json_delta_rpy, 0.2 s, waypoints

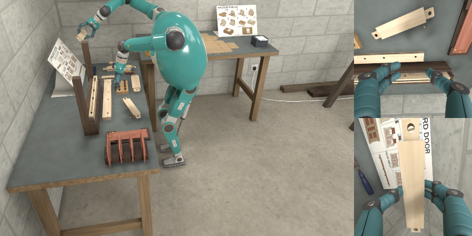R 615 -209 1069, 75 -2 -66, 65 -11 75, 34, tips 0 -25 145, 12 26 146, -12 26 146. L 401 388 958, 28 0 -96, 9 100 3, 51, tips 0 34 145, 12 -33 146, -12 -33 146. Base. Camera 341 1822 1703, -17 -80 -57, -98 19 1

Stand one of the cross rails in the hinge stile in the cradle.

{"right": {"position": {"x": 2.5, "y": 32.1, "z": 21.8}, "rotation": {"roll": 9.6, "pitch": -5.3, "yaw": -8.0}, "grip": 0.15, "thumb": {"thumb_x": 0.0, "thumb_y": 27.9, "thumb_z": -11.6}, "index": {"index_x": 0.0, "index_y": -23.7, "index_z": -8.0}, "middle": {"middle_x": 0.0, "middle_y": -21.5, "middle_z": -7.7}}, "left": {"position": {"x": -0.3, "y": 0.1, "z": 0.1}, "grip": 0.41, "thumb": {"thumb_x": 0.0, "thumb_y": -0.5, "thumb_z": 0.1}, "index": {"index_x": 0.0, "index_y": -0.3, "index_z": 0.1}, "middle": {"middle_x": 0.0, "middle_y": 0.6, "middle_z": 0.0}}}
